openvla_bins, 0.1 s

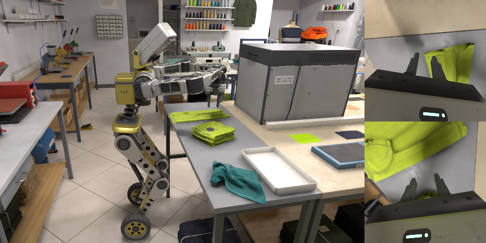R 191 -100 1538, -3 91 40, 99 -2 11, 45. L 274 -153 1774, 5 93 35, -8 35 -93, 31. Base. Camera 1457, 2 -93 -38

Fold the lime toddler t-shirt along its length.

134 129 132 129 125 127 104 125 128 128 128 141 134 79 128 128 128
